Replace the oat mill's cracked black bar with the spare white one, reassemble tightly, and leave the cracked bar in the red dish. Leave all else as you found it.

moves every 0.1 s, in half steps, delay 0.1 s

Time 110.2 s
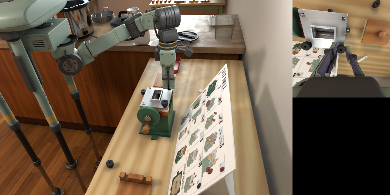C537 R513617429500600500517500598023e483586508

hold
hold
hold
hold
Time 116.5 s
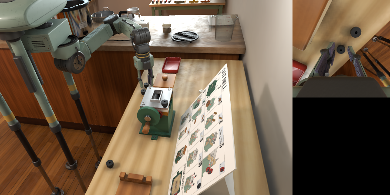C537 R488653486500600500408500461038e447602566

R500452500
R500420500
R502398496500506500500e502446483
R507390474500528500500e516430468
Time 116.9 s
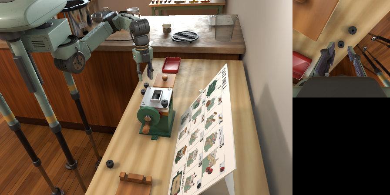C537 R488637486500600500407500462038e447594564

R513400448502554501500e534428450
R517426423502582501500e562456434
R521450409500598500500e581488424
R523460401500606500500e589504414
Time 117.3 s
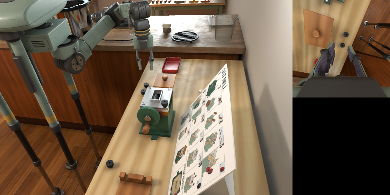C537 R492620471500600500401500516038e458585551

R525464397500608500500e574486408
R524470399500606500500e557480408
R522474398498606499500e558494404
R524486399498604499500e559514402
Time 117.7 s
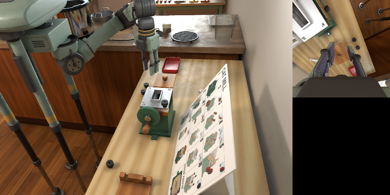C537 R496613452499600501435499576038e470582535

R526494395498606499500e542496402
R525496393498608499500e533490399
R524494394499606497500e529502397
R524496394498606499500e529514390
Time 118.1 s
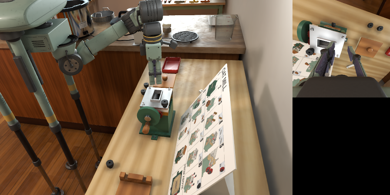C537 R501611429499600500509500600038e480582514

R526500395498604499500e521514388
R525502402498598499500e510512398
R520506418499584497500e503510415
R513518452499552497500
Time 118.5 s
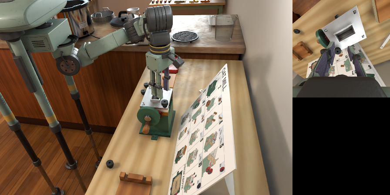C537 R506611405499600501579500562038e484585485

R505530482
R503532499498504499500e505512512
R502526501498500499476e500502516
R501514503
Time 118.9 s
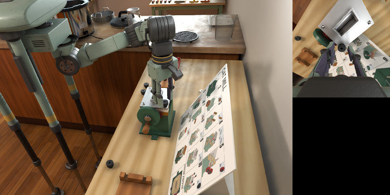C537 R507617403500600501584500554038e485588484

R499504502
hold
hold
hold
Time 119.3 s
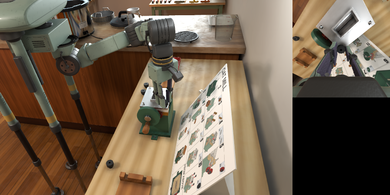C537 R507618404500600500583500555023e485588485

hold
hold
hold
hold
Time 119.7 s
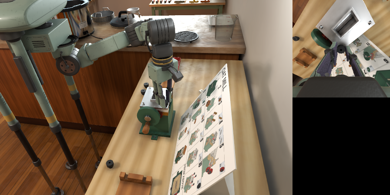C537 R507618404500600500584500555023e485588485

R497500496500452500500
R497500496500404500500e494486506
R498500499499384502500
R498500499497382501500e494480506
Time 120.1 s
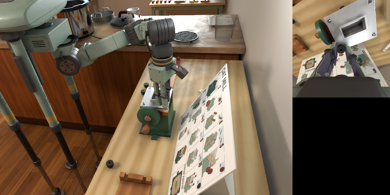C537 R507618404500600501542500591023e484585486

R499500497498382499500
R499500497500382500500e491478504
R499500497500382500500
R499500497500386500500e489478508
